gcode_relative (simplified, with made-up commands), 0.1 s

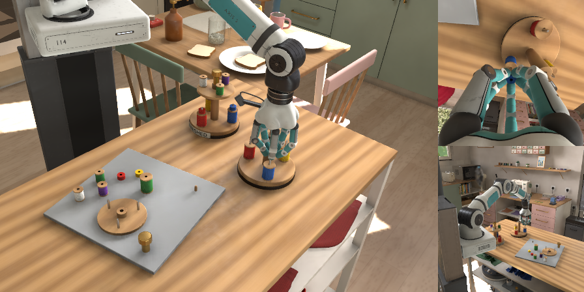R 687 327 111, 0 0 -100, 32 95 0, 16, tips 0 -15 146, 14 -5 146, 10 13 146, -10 14 146, -15 -5 147. Base. Camera 1370 -234 754, -69 41 -59, 48 88 5

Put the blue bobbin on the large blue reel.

G91 G1 X-0.9 Y-1.0 Z-2.2 A0.0 B0.0 C0.0 S1.0
